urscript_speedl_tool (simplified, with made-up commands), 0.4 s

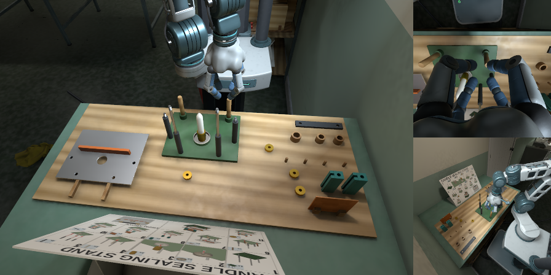R 28 489 567, 0 100 0, 61 -1 -79, 35, tips 0 -27 158, 26 0 158, 0 27 157, -27 0 157. Base. Camera 1500, -4 78 62, 100 6 0

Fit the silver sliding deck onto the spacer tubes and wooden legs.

speedl(in_tool([-0.168, -0.141, -0.004, 0.00, 0.00, 0.00]), a=5)
rq_move(199)
set_thumb([0.000, 0.000, 0.000])
set_index([0.000, 0.000, 0.000])
set_middle([0.000, 0.000, 0.000])
set_ring([0.000, 0.000, 0.000])
set_base([0.000, 0.000, 0.000])
